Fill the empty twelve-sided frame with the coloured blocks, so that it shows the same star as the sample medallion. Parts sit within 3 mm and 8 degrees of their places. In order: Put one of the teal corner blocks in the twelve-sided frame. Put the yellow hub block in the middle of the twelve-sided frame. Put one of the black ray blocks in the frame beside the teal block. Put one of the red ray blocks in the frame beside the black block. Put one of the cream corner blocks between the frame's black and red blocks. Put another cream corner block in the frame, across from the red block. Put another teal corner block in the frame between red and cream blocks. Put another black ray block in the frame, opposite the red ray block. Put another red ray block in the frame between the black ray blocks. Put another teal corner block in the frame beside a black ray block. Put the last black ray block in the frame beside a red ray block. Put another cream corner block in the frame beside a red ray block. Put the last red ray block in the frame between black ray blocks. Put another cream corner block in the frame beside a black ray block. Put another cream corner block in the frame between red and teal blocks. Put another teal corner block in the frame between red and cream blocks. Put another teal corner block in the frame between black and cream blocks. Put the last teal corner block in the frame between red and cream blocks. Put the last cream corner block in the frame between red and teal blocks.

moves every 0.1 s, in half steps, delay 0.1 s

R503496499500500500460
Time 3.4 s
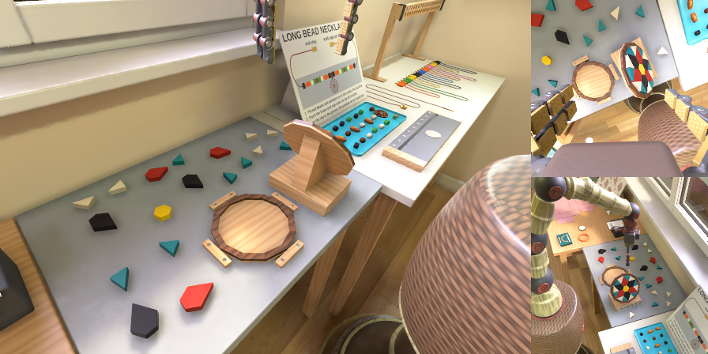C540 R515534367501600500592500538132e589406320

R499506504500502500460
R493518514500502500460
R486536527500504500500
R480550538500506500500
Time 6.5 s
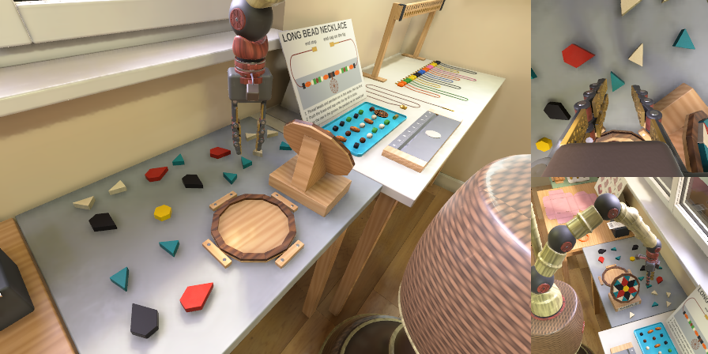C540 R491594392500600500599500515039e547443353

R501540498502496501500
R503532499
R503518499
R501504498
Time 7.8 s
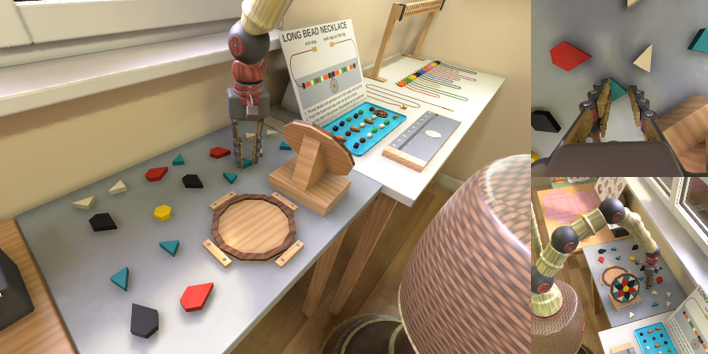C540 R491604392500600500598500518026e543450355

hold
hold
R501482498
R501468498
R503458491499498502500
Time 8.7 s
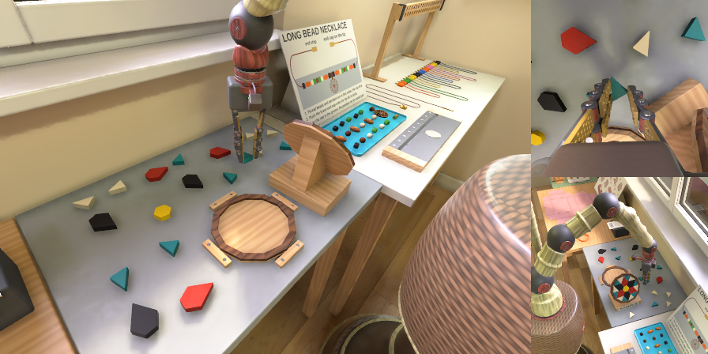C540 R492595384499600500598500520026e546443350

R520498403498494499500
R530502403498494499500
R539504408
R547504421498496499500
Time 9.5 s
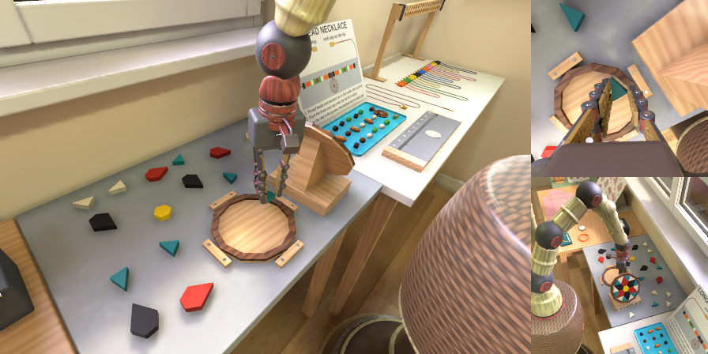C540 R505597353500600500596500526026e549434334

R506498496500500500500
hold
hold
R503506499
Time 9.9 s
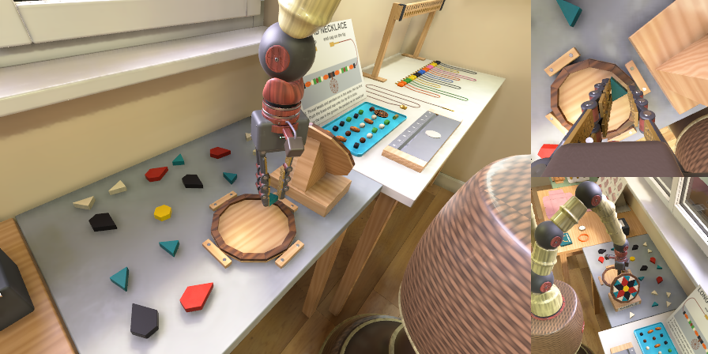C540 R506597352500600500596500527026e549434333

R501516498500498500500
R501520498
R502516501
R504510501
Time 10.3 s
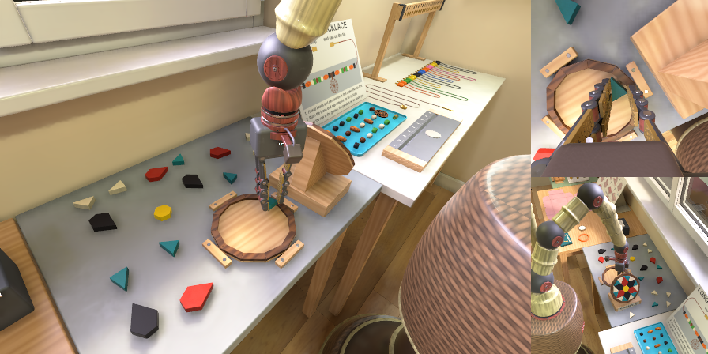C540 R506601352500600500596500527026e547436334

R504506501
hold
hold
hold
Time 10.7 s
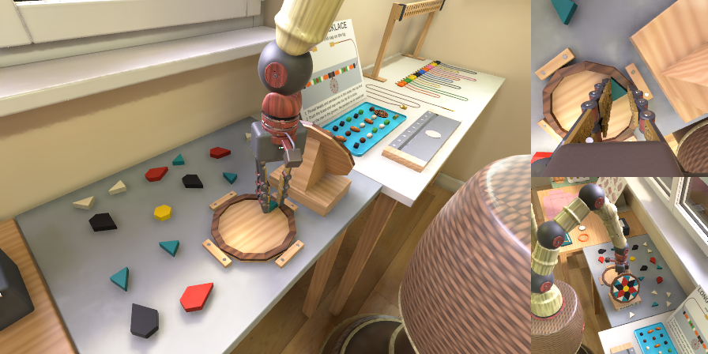C540 R506602352500600500596500527026e546438335

R503496499500500500505
hold
hold
hold
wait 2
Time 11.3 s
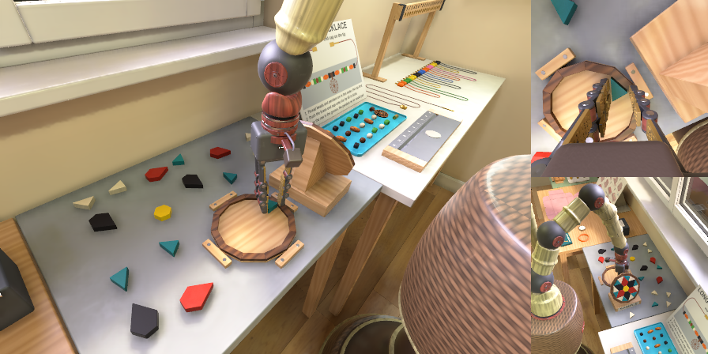C540 R506602352500600500596500527031e546437335

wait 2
R502486501500500500514
R500474500
R488464498499502502500
R474466495499504502500
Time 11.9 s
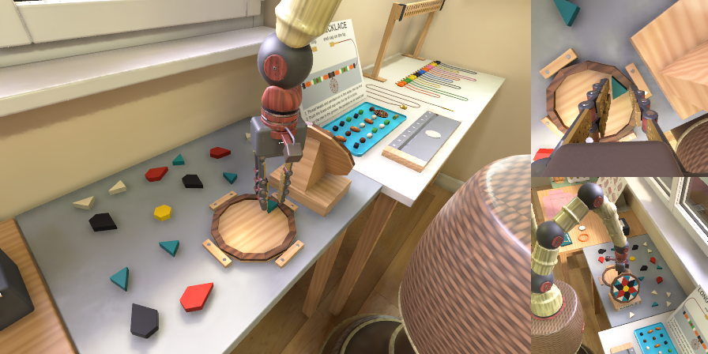C540 R506599352500600500596500527033e547436334

R450472493500506500500
R427480491500508500500
R410490489500508500500
R402496489500508500500
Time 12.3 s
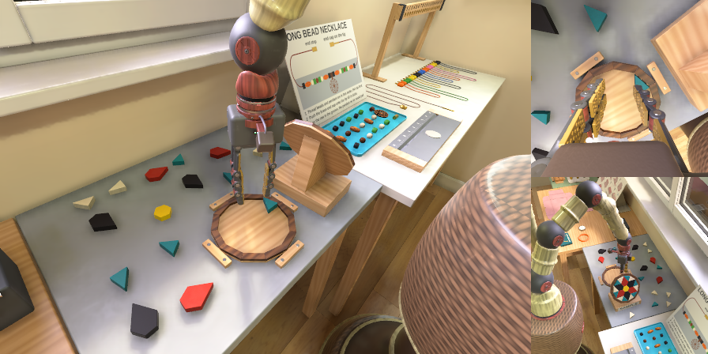C540 R493594351500600500597500522045e546435331

R397498485500510500500
R393498485499510502500
R397498487499510502500
R400498488499510502500
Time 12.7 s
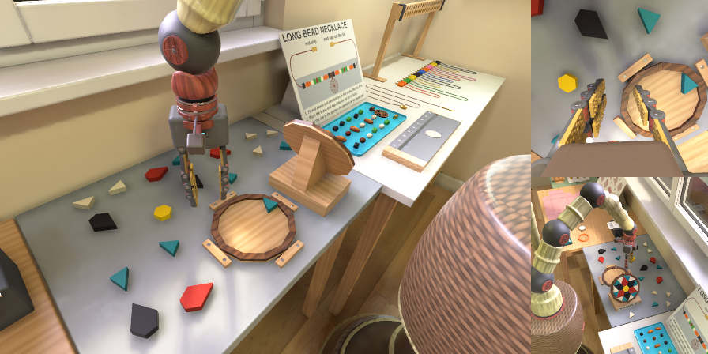C540 R470595348501600500599499515045e535443329

R410498489501510503500
R423498490501508503500
R446496491501506504500
R468496495499504504500
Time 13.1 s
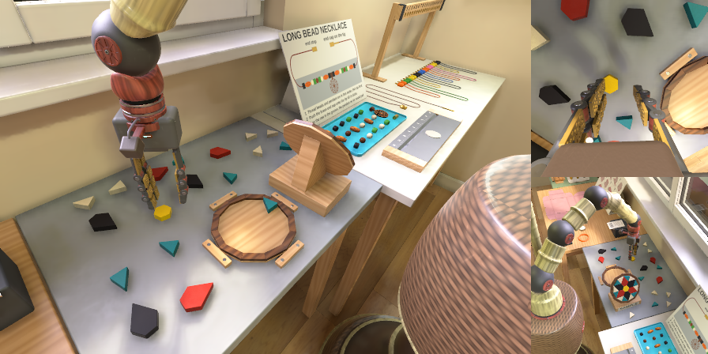C540 R451595346501600500600499509045e526453327

R488496498499502502500
R498496499
hold
hold
R503508499
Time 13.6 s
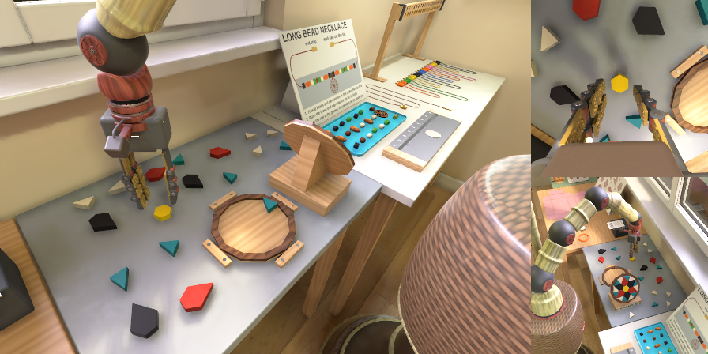C540 R448595345500600500600500507045e524455327

R502520501
R502530501
R502528501
R503522499
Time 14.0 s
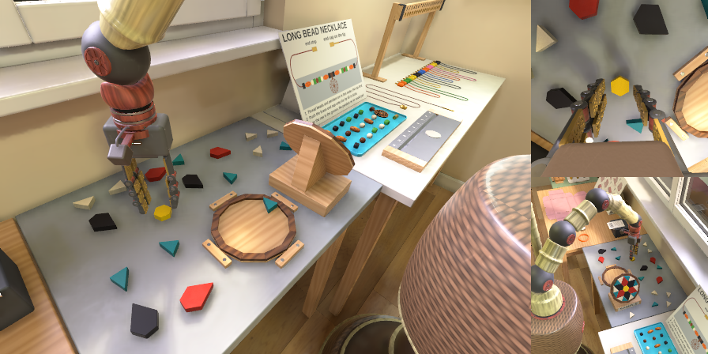C540 R448600345500600500600500507045e523458327

R503510499
R503502499
hold
hold
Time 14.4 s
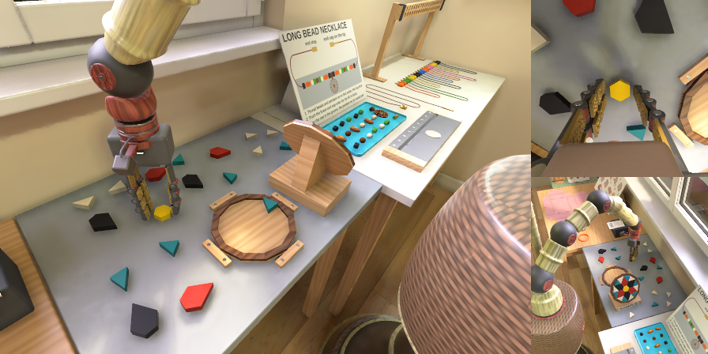C540 R448604345500600500600500507045e522460327

R503496499500500500485
hold
hold
hold
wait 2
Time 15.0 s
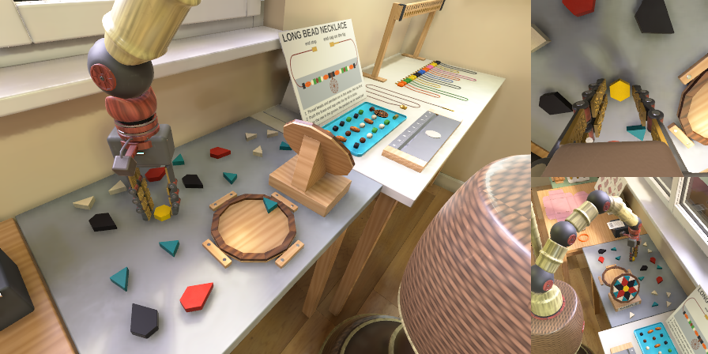C540 R448604345500600500600500507038e522460327

hold
hold
hold
R503496499500500500497
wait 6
R503482499
R504470499
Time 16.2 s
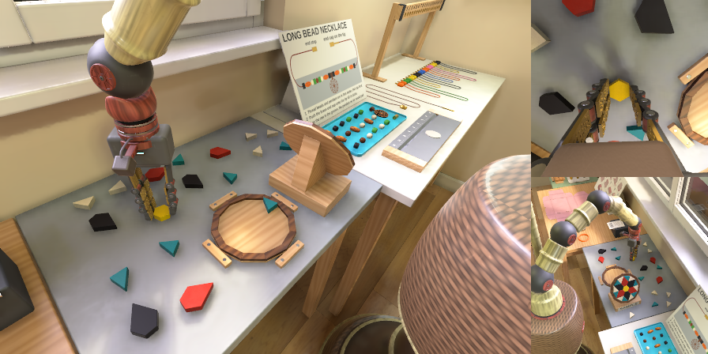C540 R448604345500600500600500507032e521460327

R516462497501498503500
R536464494499496502500
R563472490500494500500
R584482490501490498500
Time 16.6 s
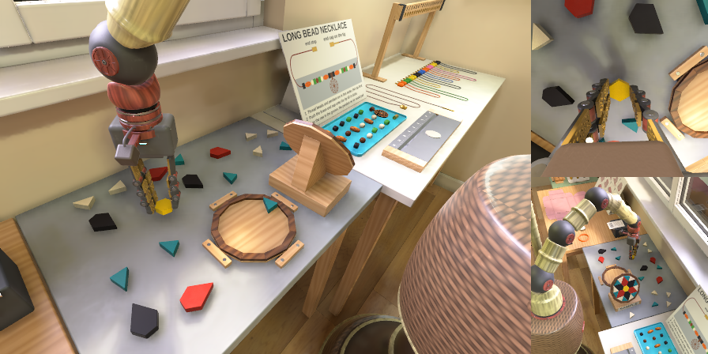C540 R451597345499600500600501509032e525454327

R600492487501490498500
R607498485500488500500
R610500484500488500500
R607500485501488498500
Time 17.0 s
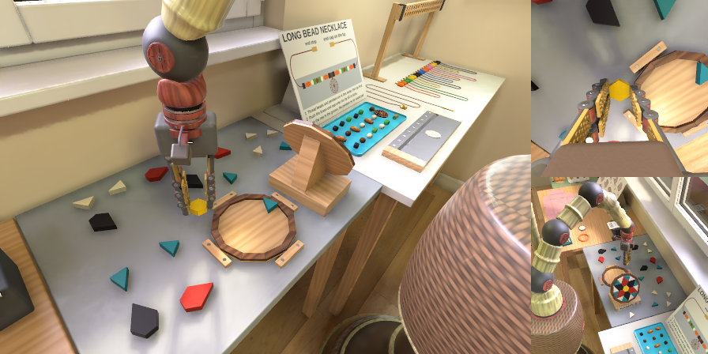C540 R471596342499600500599501516032e535443326

R598500486499490497500
R583500487499490497500
R558498491501492498500
R537498496501494498500
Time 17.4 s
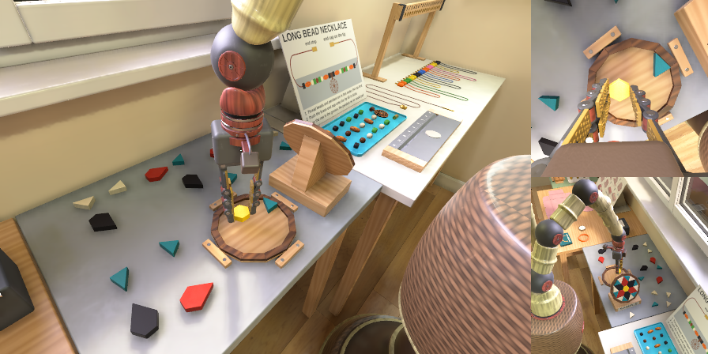C540 R492596340499600500597501524032e543436325

R518498498
hold
hold
R504508499
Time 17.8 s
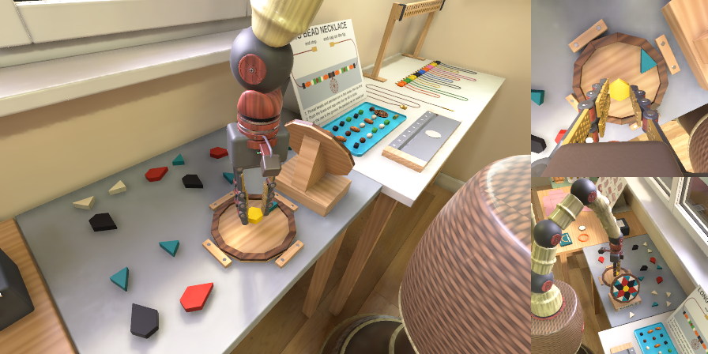C540 R496597339500600500596500527032e545435325

R507518498
R507522498
R503516499
R503510499
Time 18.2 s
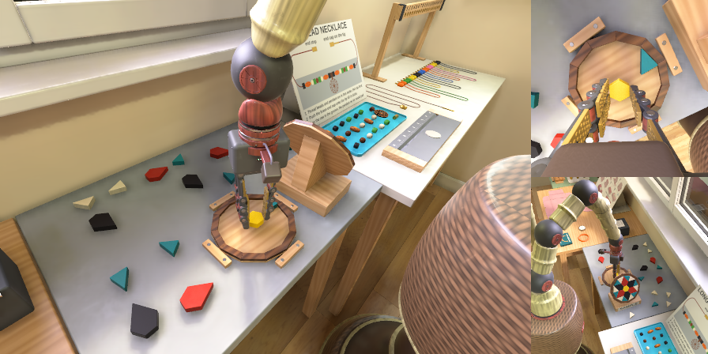C540 R497600339500600500596500527032e543437325

R500504500
hold
R503498499
hold
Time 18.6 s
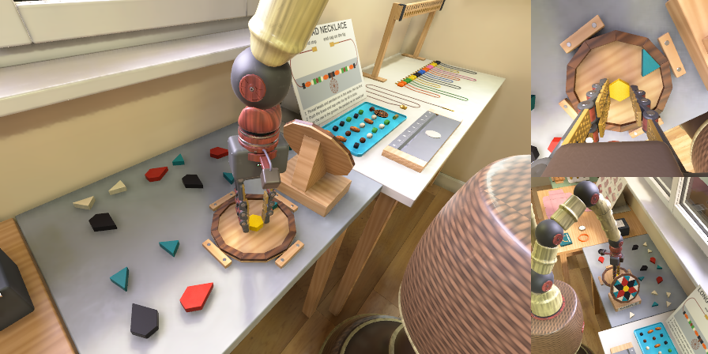C540 R497602339500600500596500527032e542439326

hold
R503498499500500500505
hold
hold
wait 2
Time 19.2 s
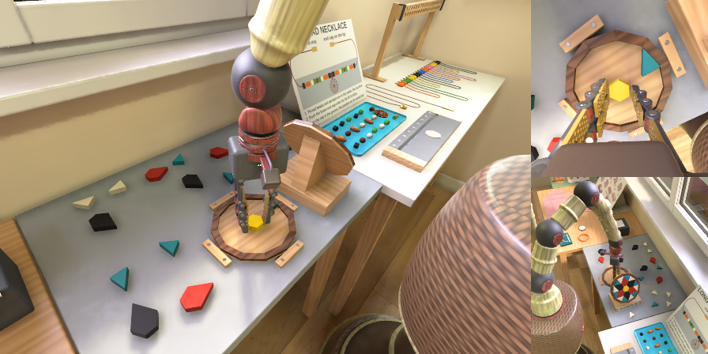C540 R497602339500600500596500527037e542439326

hold
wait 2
R503484499500500500512
R501472496
R490464486
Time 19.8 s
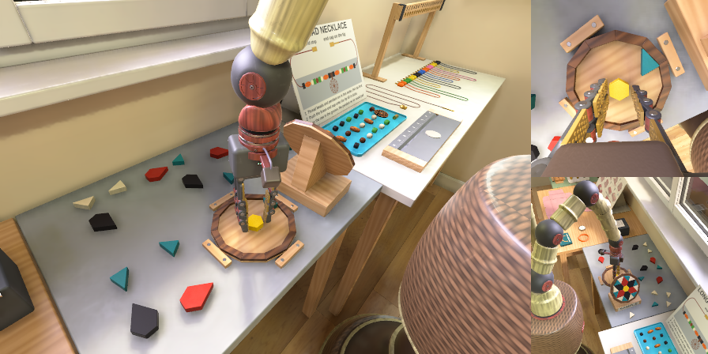C540 R497601339500600500596500527037e542438326

R477464469
R457472447
R442484431
R435494420
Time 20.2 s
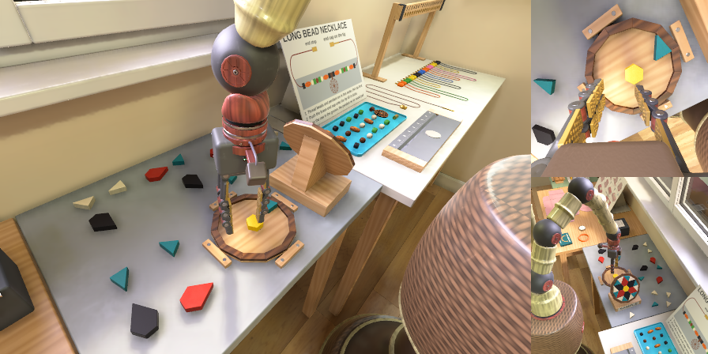C540 R490595331500600500596500527049e543435320

R434498417499502502500
R432498416
R433498415
R431498414
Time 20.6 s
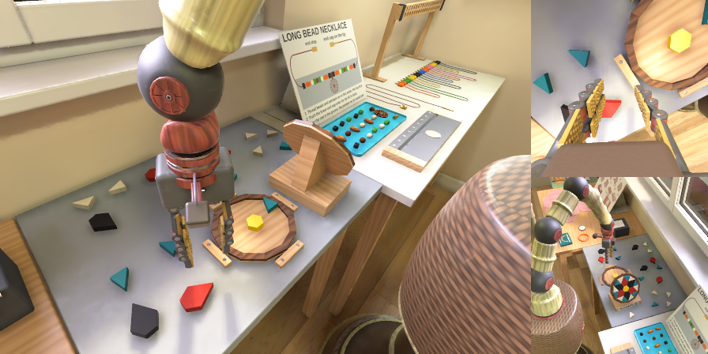C540 R475595313500600501597500526049e537439310

R434500417
R441500426
R450498438497502501500
R467498456
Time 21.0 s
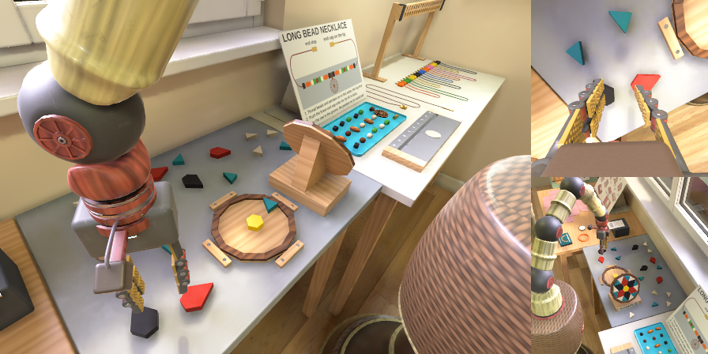C540 R461596296500600501597500526049e530445300

R480496474
R491496488
R499496496
hold
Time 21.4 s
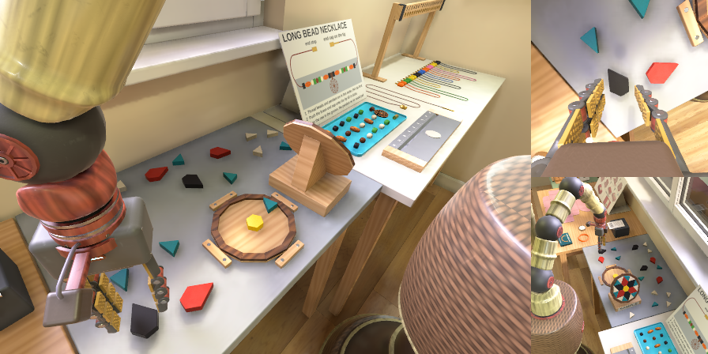C540 R457596291500600500597500525049e528448297

hold
R503508499500498500500
R501520496
R501530496500498500500
R501528498
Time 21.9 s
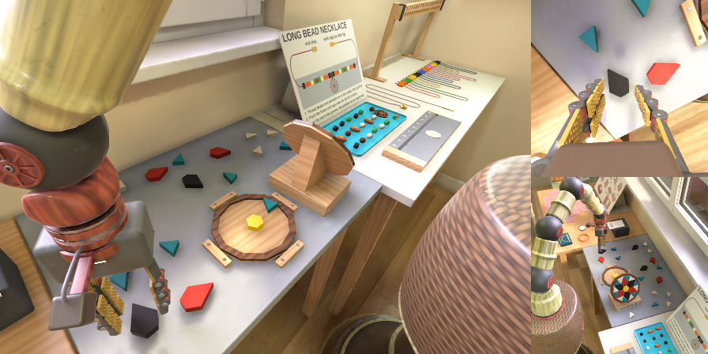C540 R457598291500600500597500526049e527450297

R503522499500498500500
R503512499
hold
hold
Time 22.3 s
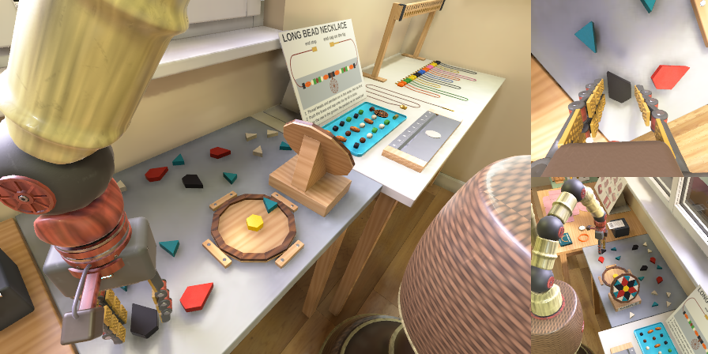C540 R457604291500600500596500527049e524453297

hold
R503496499499500502485
Re484504498
hold
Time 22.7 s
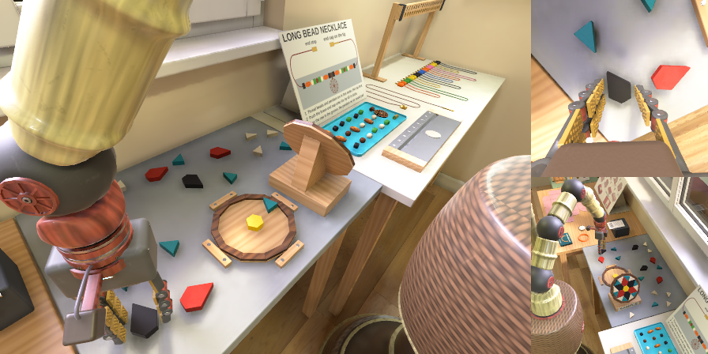C540 R457604291500600500596500527049e525453297

R502498501
hold
hold
hold
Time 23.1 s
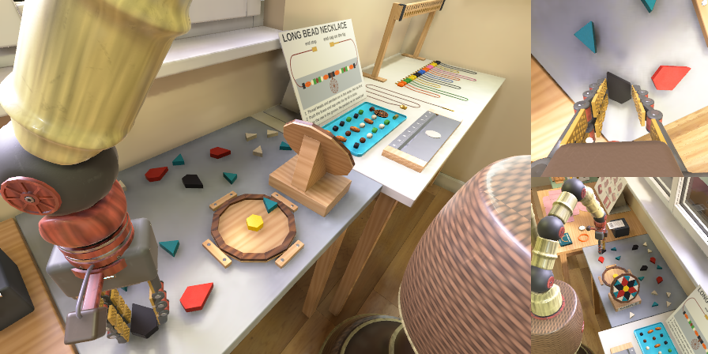C540 R457604291500600500596500527037e524453297

hold
R503496499502500501497
hold
R503496499500500500500
R503496499
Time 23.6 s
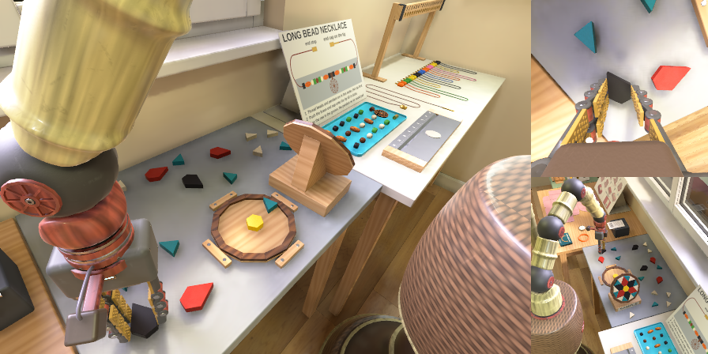C540 R457604291499600500596500527036e524453296

hold
hold
hold
R503482499
R504470501500502500500
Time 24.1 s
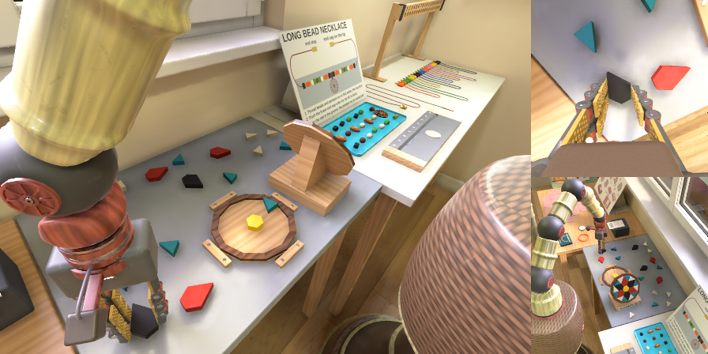C540 R457604291500600500596500527036e524453296

R511462512500512500500
R524466528500524500500
R538472548500532500500
R551482565500536500500
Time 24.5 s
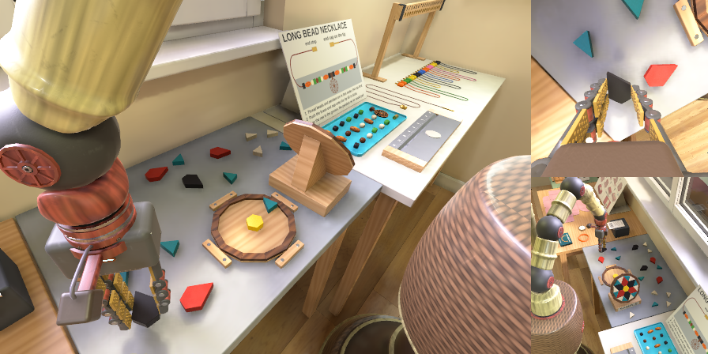C540 R459597294499600500598501518036e528448298

R557490578500538500500
R562494583501538498500
R564498584501538498500
R565498587501538498500
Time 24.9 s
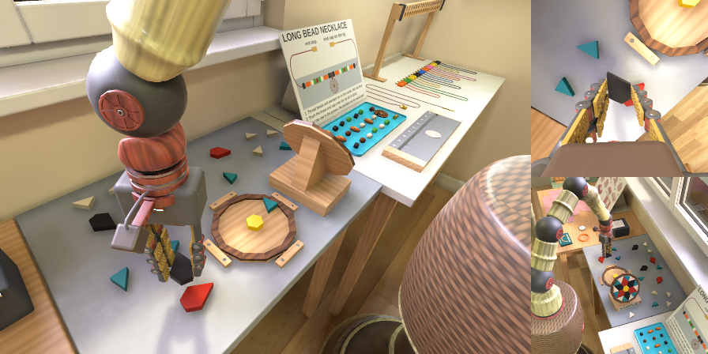C540 R470596310499600500600500491036e533441307

R569500588501538498500
R566500589502538501500
R565500587502538501500
R564498582503538499500
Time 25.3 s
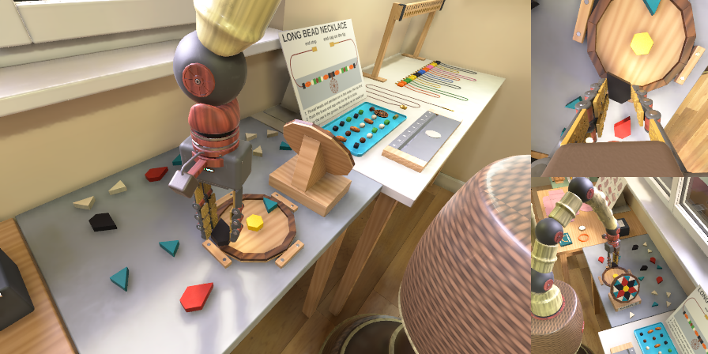C540 R484596329499600499593500463036e539438319

R556498575501538498500
R548498564501538498500
R535498544503532499500
R522496527503522499500
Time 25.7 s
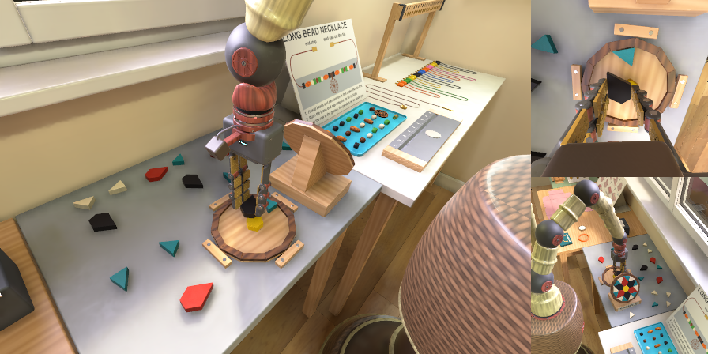C540 R496596345500600499578500438036e545436329

R511496512502512501500
hold
R503498499
hold
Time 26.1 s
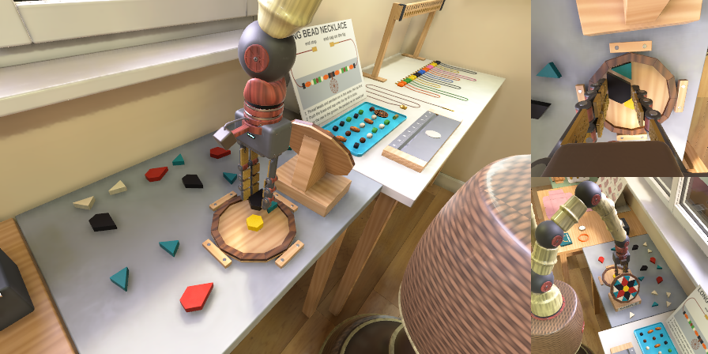C540 R498596349499600500571500430036e546435331

R503498499
R502506501501498498500
R502514501
R503516497500498500500
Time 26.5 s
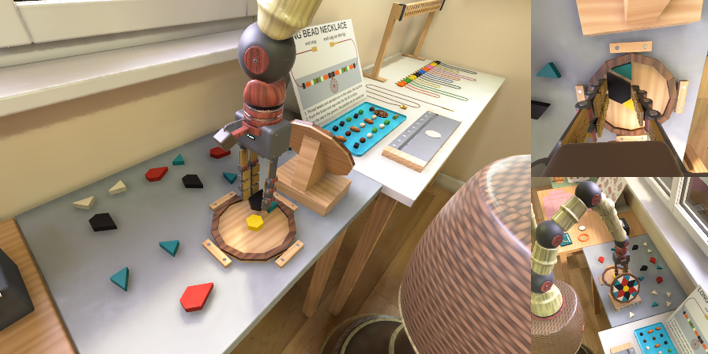C540 R498597349500600500572500430036e546436331

R505510493
R506508494
R505508498
R502508501
